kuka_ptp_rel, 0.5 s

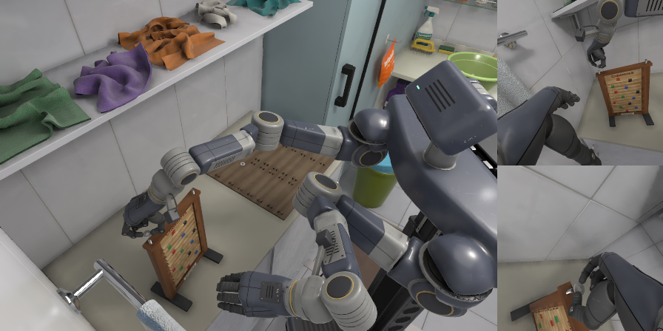R joints 3 101 -82 39 71 -72 33, 709 -25 1147, 0 0 -100, 100 9 0, 8, tips 19 30 107, 19 62 108, 6 45 63, -10 43 56, -22 42 51. L joints -43 99 63 115 -53 -116 -61, 464 167 1199, 15 -36 -92, -95 19 -23, 96, tips 15 12 123, 21 -106 124, 4 -106 125, -13 -107 122, -28 -104 102. Torso joints 608. Base. Camera 505 461 1852, -8 -71 -70, -99 11 0

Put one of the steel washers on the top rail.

R: PTP_REL {A1 -0.13, A2 -1.03, A3 -0.28, A4 0.73, A5 -0.79, A6 0.66, A7 1.04}
R: GRIP(0.0)
